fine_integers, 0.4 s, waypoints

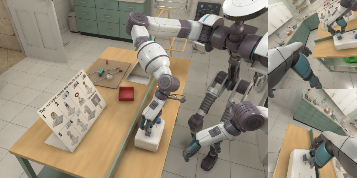R 750 -67 163, -4 -13 -99, 100 -4 -3, 30, tips 21 33 153, 34 84 155, 9 84 154. L 752 228 232, 0 0 -100, -83 56 0, 119, tips 22 14 152, 30 -130 154, 6 -130 154. Base. Camera 1320 396 985, -55 -56 -62, -72 70 0
75000,-6735,16268,22046,21331,-1819,3021,2067,3313,15260,3388,8378,15456,857,8370,15417,75215,22834,23245,-14714,27717,32,11900,2151,1355,15194,2991,-12964,15358,582,-13015,15447,0,0,0

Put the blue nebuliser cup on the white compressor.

74810,-7346,15940,22516,21773,-25,1529,2331,6018,14381,3175,6887,14988,813,6970,14926,75240,22906,23207,-14718,27720,23,11900,2151,1356,15194,2991,-12964,15358,582,-13015,15447,8,3,2
